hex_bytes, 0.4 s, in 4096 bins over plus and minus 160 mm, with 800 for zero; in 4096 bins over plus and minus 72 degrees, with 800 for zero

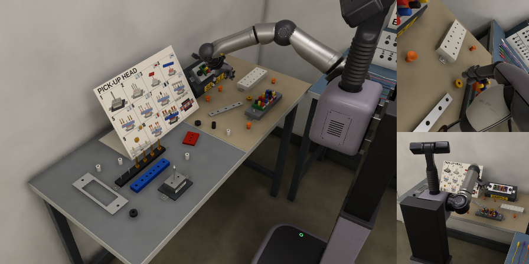R 104 850 1322, -1 100 0, 79 0 62, 81, tips 13 -10 103, 20 89 104, 5 90 105, -8 34 56. Base. Camera 1833, 0 65 76, 100 0 0

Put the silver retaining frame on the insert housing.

7E37BE8297FE7FF836000800800800800800800800800800800800800800800800
